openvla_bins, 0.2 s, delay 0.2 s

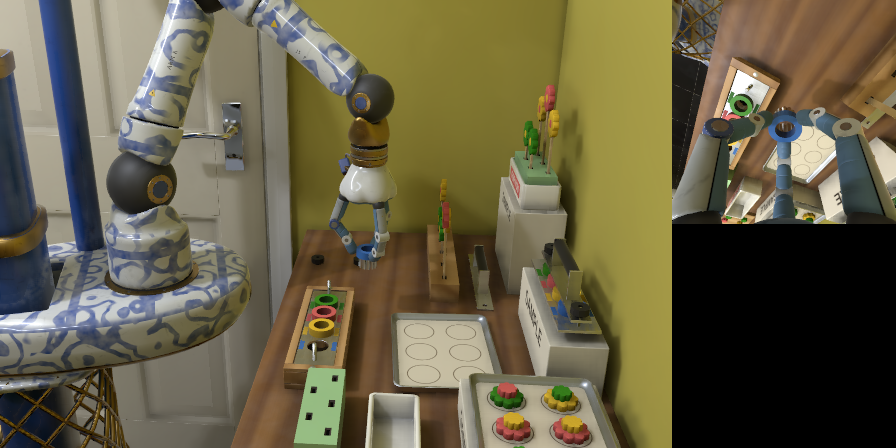R 52 39 1193, 0 92 39, 99 5 -10, 32, tips 0 -23 146, 21 12 146, -22 13 146. Base. Camera 608, 0 -93 -38

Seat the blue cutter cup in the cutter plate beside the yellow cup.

109 145 94 128 130 129 32 128 128 128 128 128 128 128 128 128 128 128 128
